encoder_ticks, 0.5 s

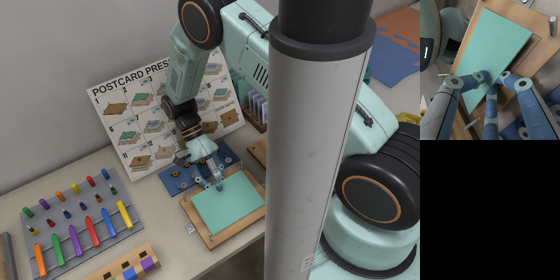R joints -19 59 94 9 68 6, 305 151 821, -71 -7 -70, 70 8 -71, 4, tips 0 -10 146, 6 8 147, -7 7 147. Torso joints 319. Base. Camera -150 318 1559, 63 -22 -75, -42 -90 -8
1836,2721,3120,2147,2817,2117,4,0,-10,146,6,8,147,-7,7,147,319,0,0,2048

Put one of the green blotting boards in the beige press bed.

1835,2719,3117,2143,2817,2123,23,0,-19,147,17,9,147,-16,9,147,319,0,0,2048
